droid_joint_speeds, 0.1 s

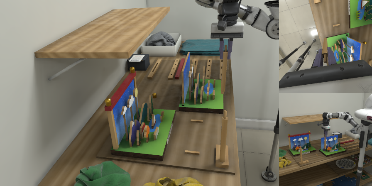R joints -1 114 -76 106 -63 95 19, 466 384 278, 1 1 -100, 100 3 1, 15. Torso joints 631. Base. Camera 466 1376 635, 30 -84 -45, -95 -29 -9

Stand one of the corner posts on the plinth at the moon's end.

[0.70, -0.10, 0.42, 0.56, 0.15, 0.11, -0.02, 1.00, -0.010, 0.000, 0.000, 0.00]
